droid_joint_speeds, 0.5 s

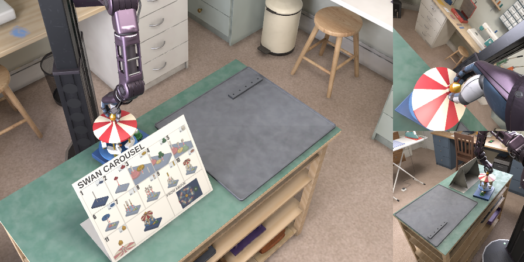R joints -33 122 -59 100 -16 50 -17, 87 -485 1014, 0 0 -100, -72 70 0, 27, tips 13 19 105, 20 59 105, 5 59 105, -8 34 56, -18 33 50. Torso joints 811. Base. Camera 237 -1662 2197, 8 67 -74, 99 -11 0

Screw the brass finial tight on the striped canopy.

[0.02, -0.01, -0.02, -0.01, 0.03, 0.02, 0.01, 0.82, 0.000, 0.011, 0.000, 0.000, -0.010, 0.000, 0.000, -0.008, 0.000, 0.000, 0.000, 0.000, 0.000, 0.000, 0.000, 0.000, 0.000, 0.000, 0.000]
